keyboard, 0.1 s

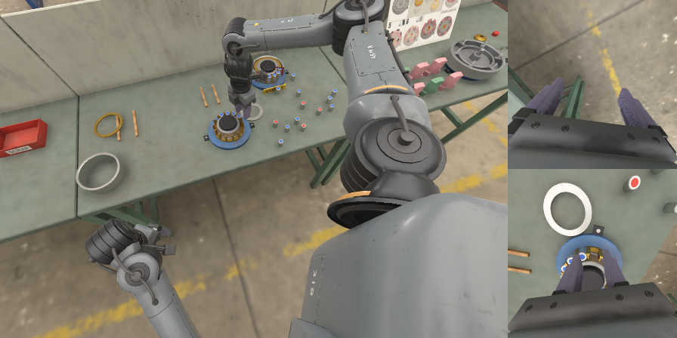R -42 647 558, 0 100 0, 67 0 -74, 36. L -280 654 58, 0 100 0, -29 0 -96, 94. Base. Head -73 64. Camera 739, 0 90 44, 100 0 0

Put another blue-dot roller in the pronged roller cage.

R> d19 s13 e2
